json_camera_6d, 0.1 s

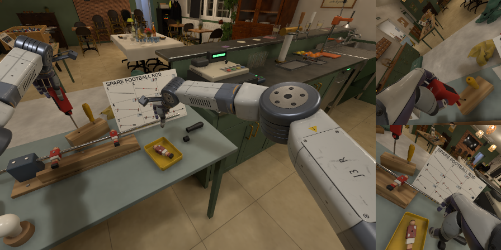R -125 -20 697, -10 76 64, -49 -60 63, 30, tips 15 16 125, 15 78 126, 6 43 74, -10 40 66, -21 39 60. L -548 -123 664, -7 80 60, 73 45 -52, 35, tips 20 -22 124, 21 -74 126, 5 -71 126, -12 -66 122, -27 -88 110. Base. Head 2 38. Camera 595, 0 -79 -62
{"right": {"position": [-0.125, -0.020, 0.697], "rotation": [-0.864, 0.253, -0.435, -0.493, -0.596, 0.633], "gripper": 0.030, "thumb": [0.015, 0.016, 0.125], "index": [0.015, 0.078, 0.126], "middle": [0.006, 0.043, 0.074], "ring": [-0.010, 0.040, 0.066], "little": [-0.021, 0.039, 0.060]}, "left": {"position": [-0.548, -0.123, 0.664], "rotation": [0.678, -0.403, 0.614, 0.732, 0.446, -0.515], "gripper": 0.035, "thumb": [0.020, -0.022, 0.124], "index": [0.021, -0.074, 0.126], "middle": [0.005, -0.071, 0.126], "ring": [-0.012, -0.066, 0.122], "little": [-0.027, -0.088, 0.110]}, "base": [0.000, 0.000, 0.000], "head": [0.035, 0.665]}

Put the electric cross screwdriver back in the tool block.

{"right": {"position": [-0.120, -0.018, 0.700], "rotation": [-0.858, 0.315, -0.407, -0.513, -0.583, 0.630], "gripper": 0.029, "thumb": [0.015, 0.016, 0.125], "index": [0.015, 0.077, 0.125], "middle": [0.006, 0.043, 0.073], "ring": [-0.010, 0.040, 0.066], "little": [-0.021, 0.039, 0.060]}, "left": {"position": [-0.555, -0.120, 0.676], "rotation": [0.680, -0.401, 0.614, 0.730, 0.452, -0.512], "gripper": 0.020, "thumb": [0.022, -0.061, 0.108], "index": [0.020, -0.048, 0.118], "middle": [0.005, -0.060, 0.122], "ring": [-0.012, -0.066, 0.122], "little": [-0.027, -0.088, 0.110]}, "base": [0.000, 0.000, 0.000], "head": [0.034, 0.664]}
